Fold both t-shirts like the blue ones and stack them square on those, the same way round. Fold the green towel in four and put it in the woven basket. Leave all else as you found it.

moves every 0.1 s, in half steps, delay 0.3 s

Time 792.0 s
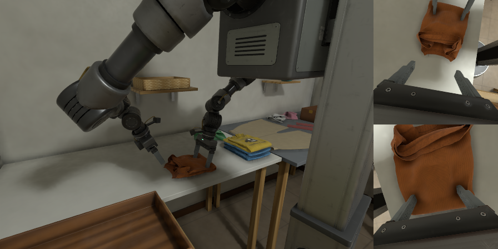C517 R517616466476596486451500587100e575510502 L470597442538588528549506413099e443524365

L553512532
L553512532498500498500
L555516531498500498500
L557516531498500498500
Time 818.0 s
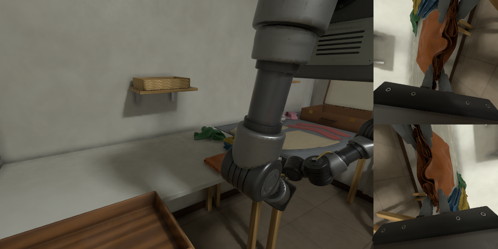C517 R570617453441540570480409535012e663556401 L547617440468540586520591465011e535555343

hold
R502506500498500498495 L500504500498500500494
R502506500498500498495 L500504498498500500494
R502506498 L500504498498500500494
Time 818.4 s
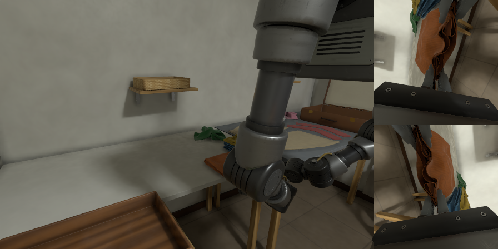C517 R571618453441539571480408534010e663556401 L547618439468539586520592466012e536555343

L500504498498500498495
hold
L500508498
hold
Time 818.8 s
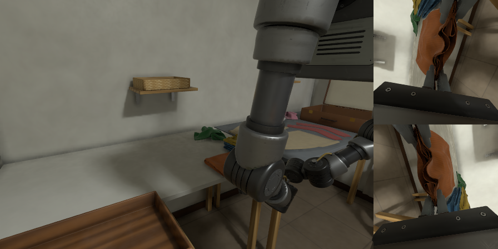C517 R571618453441539571481408534008e663556401 L547618439468539586520592466008e536556343

hold
R500492500494498497500 L500492500492502497500
R498476502489498493500e528498524 L498476502487502493500
R495458508485498491500e535496531 L495458506485502491500
R491444515483496491500 L491444513485502489500
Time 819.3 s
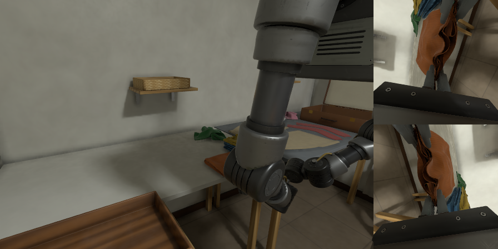C517 R571617453441540570480408535008e664556401 L547617439468540586520592465008e535555343

R490438519481496492500 L488438519485504487500e436486505
R488438523479496492500 L486438523483504485500
R484442527479496492500 L484444527483506485500
R481444532479496494500 L483444532483506485500
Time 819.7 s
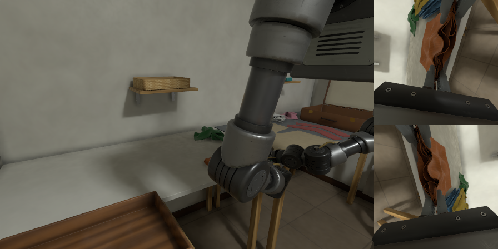C517 R569607455442551564474415545008e670555408 L546607442473551582526585455008e524554342

R479446536479496494500 L479446536483504487500
R479448536479496492500 L479448536483502487500
R479450538481496492500 L481450538485502487500
R477452540483498491500 L479452540485502487500
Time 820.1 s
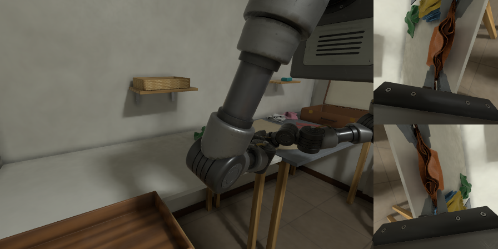C517 R566595461444563554468423556008e670554416 L542595448481563575532576444008e513550346

R475454540483498493500 L478454542485502489500
R475452540483498493500 L476452542485502491500
R478456542485498493500 L475454540487502491500
R475456540490498495500 L477456540489502493500
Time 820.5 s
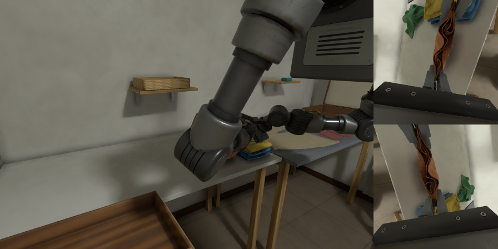C517 R561585469447572545463432564008e665553424 L538586456487572568537567436008e508548351

R476458542492500495500 L475458540492502495500
R475460540494500497500 L475462540494500497500
R479468534496500498500 L479470534
R484478523498500498500 L486478525
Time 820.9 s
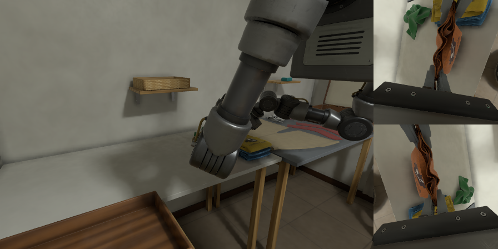C517 R556576478449577539460439569008e652553424 L533576464491577563540561431008e519551357

R493488513 L493488513498500500500
hold
hold
L502500500
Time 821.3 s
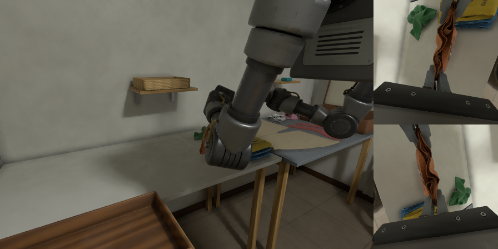C517 R553571484450578537460441570008e643551424 L529572470492578562541559430008e526551363

hold
hold
hold
hold
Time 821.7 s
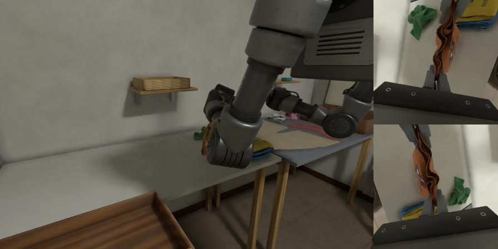C517 R553571484450578538460441570008e643551424 L529571470492578561541559430008e526551364

Le478492506
L502500500e453484512
Le439476517
Le440474521
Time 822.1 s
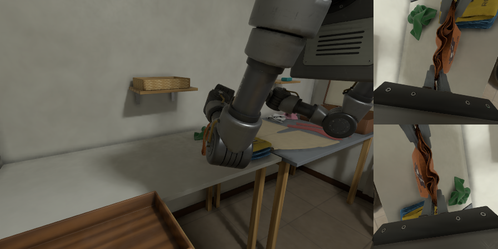C517 R553571484450578538460441570008e643551424 L530571470492578561541559430008e524550364

Le440470523
Le436464526
Le434456530
Le434450532
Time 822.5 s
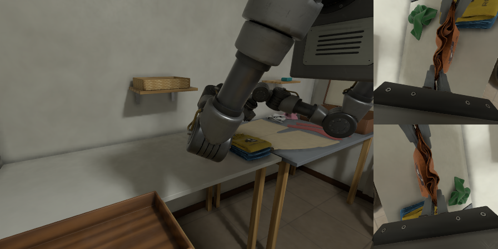C517 R553572484450578538460441570008e643551424 L529571470491578562540559431008e510544367

Le437446534
Le439440537
Le441436539
Le447432543
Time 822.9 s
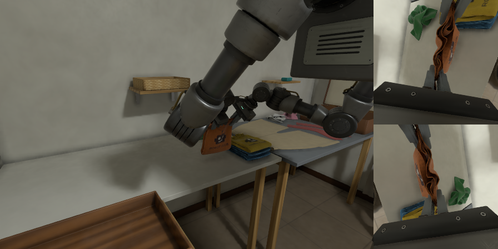C517 R553571484450578538460441570008e643551424 L530571470491578562540559431008e497534374

Le442414553
Le450414550
L500502498
L498500498
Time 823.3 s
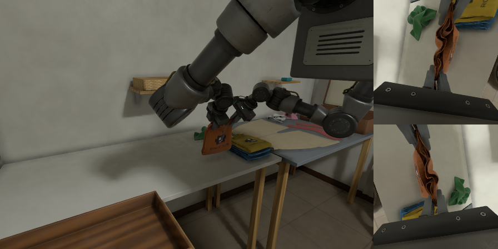C517 R553571484450578538460441570008e643551424 L529571470491578562540560431008e486521382

R500500498
hold
L502500502
L502500502
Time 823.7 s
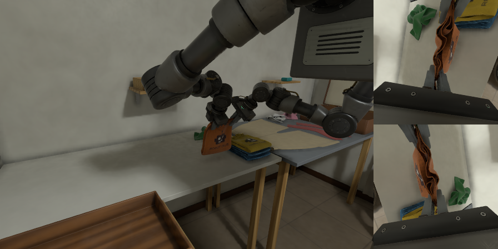C517 R553571484450578538460441570008e643551424 L529572470492578561541559430008e483515385

hold
R502500500
Re498500504
Re508494525
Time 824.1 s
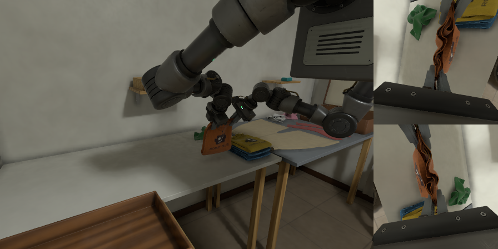C517 R553572484450578538460441570008e643551424 L530572470492578561541559430008e483515385

Re518488549
R500500502e521482560
Re520478565
Re518472569
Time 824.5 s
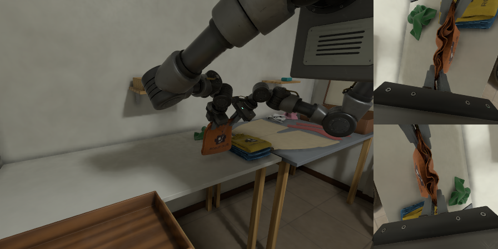C517 R553571483450578538460441570008e646550429 L529571470492578562541559430008e483516385

Re518466571
Re516460573
R498500498e512454575 L498500498
R500500498e508450576 L500500500
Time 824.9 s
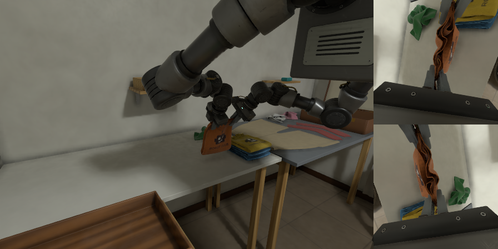C517 R553571484450578538460440570008e650545444 L529571470492578562541559430008e483516385

Re506444576
Re502438574
Re498430572
R500500500496498498500e494426571
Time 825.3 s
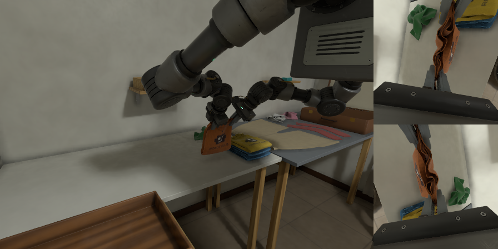C517 R553571483450578538460440570008e653534459 L529572470492578562541559430008e483516385

Re489426563
R502502500e490446543
Re496474520
hold
